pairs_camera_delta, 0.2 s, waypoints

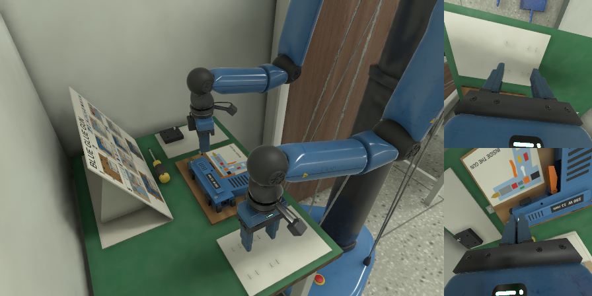R -56 -4 903, 1 78 63, 24 61 -76, 8. L 85 206 653, 1 78 62, -88 30 -37, 56. Base. Camera 1432, -1 -78 -62

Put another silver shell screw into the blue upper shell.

R: position x=+25 y=+26 z=-31 rotation rx=-0.6 ry=-8.6 rz=-6.8 grip=-8 | L: position x=+0 y=+0 z=+0 | base forward=+0 left=+0 turn_left=+0.0
